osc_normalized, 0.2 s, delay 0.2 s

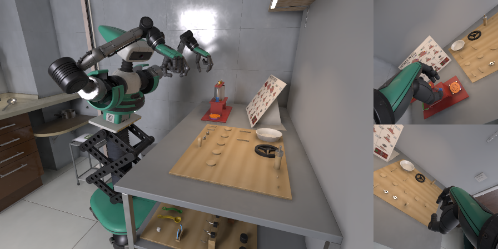R 470 -234 328, 6 0 -100, 100 1 6, 17, tips 17 24 106, 17 70 108, 6 43 74, -10 40 66, -21 39 59. L 471 229 317, 6 0 -100, -100 0 -6, 31, tips 15 -24 124, 24 -69 126, 6 -69 125, -10 -40 66, -22 -39 59. Base. Camera 781 -1035 447, -29 89 -35, 95 31 0

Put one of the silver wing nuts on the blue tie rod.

[0.000, 0.000, 0.000, 0.000, 0.000, 0.000, 0.64, 0.000, 0.000, 0.000, 0.000, 0.000, 0.000, 0.000, 0.000, 0.000, 0.000, 0.000, 0.000, 0.000, 0.000, 0.000, 0.068, -0.196, -0.192, -0.001, 0.012, -0.023, 0.33, 0.000, 0.000, 0.000, 0.000, 0.000, 0.000, 0.000, 0.000, 0.000, 0.000, 0.000, 0.000, 0.000, 0.000, 0.000, 0.000, 0.000, 0.000]
